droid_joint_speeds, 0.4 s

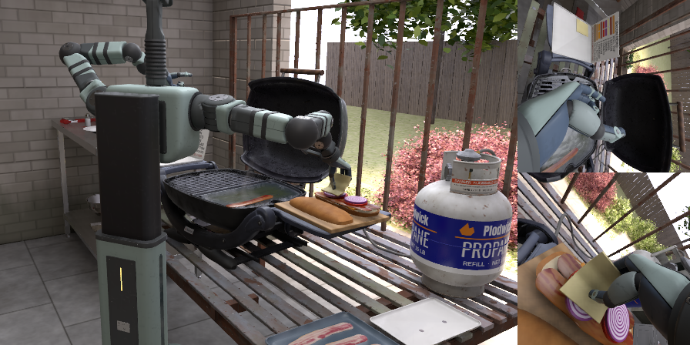R joints 105 112 76 118 61 29 -57, 341 -539 336, 1 -1 -100, 81 -59 1, 14, tips 12 22 104, 18 48 105, 3 49 104, -11 45 102. L joints 148 55 75 139 60 13 113, 466 115 659, 68 -73 1, -48 -43 77, 39, tips 12 -4 104, 13 -74 105, 6 -37 62, -8 -34 55. Torso joints 783. Base. Camera -1286 -858 772, 91 34 -24, 36 -93 2

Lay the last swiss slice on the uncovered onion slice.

[0.00, -0.01, 0.00, -0.01, 0.00, 0.00, 0.00, 0.37, 0.000, -0.029, 0.000, 0.000, 0.037, 0.000, 0.000, 0.036, 0.000, 0.002, 0.046, 0.000, 0.00, 0.00, 0.00, 0.00, 0.00, 0.00, 0.00, 0.51, 0.000, 0.000, 0.000, 0.000, 0.000, 0.000, 0.000, 0.000, 0.000, 0.000, 0.000, 0.000, 0.000, 0.000, 0.000, 0.000]
